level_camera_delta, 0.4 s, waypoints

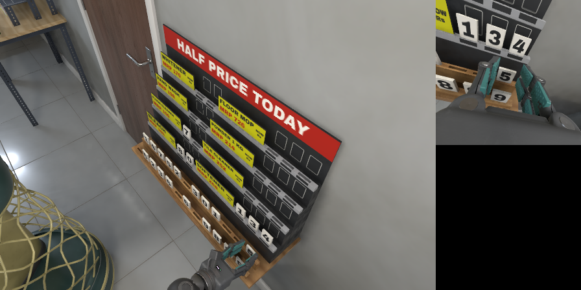R 74 884 350, 72 35 60, 64 -1 -77, 44. Base. Camera 989, 0 74 67, 100 1 0

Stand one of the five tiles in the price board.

R516520514501500500500 B500500500
